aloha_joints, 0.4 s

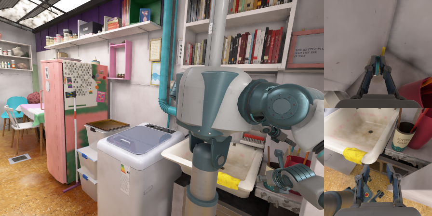R joints -3 57 -50 144 8 -41 -153, 281 -84 156, 52 63 -57, 77 -64 0, 45. L joints 67 16 -79 53 43 -20 -150, 775 47 207, 79 -40 -46, -45 -89 1, 9. Torso joints 534. Base. Camera -414 -416 539, 46 88 -16, 89 -45 6
[1.168, 0.279, -1.378, 0.927, 0.747, -0.342, -2.613, 0.09, -0.056, 0.996, -0.869, 2.514, 0.140, -0.709, -2.677, 0.47, 0.534, 0.000, 0.000, 0.000]

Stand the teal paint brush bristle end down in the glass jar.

[1.147, 0.269, -1.379, 0.901, 0.732, -0.317, -2.610, 0.00, -0.055, 0.996, -0.869, 2.514, 0.139, -0.709, -2.677, 0.47, 0.534, 0.000, 0.000, 0.000]
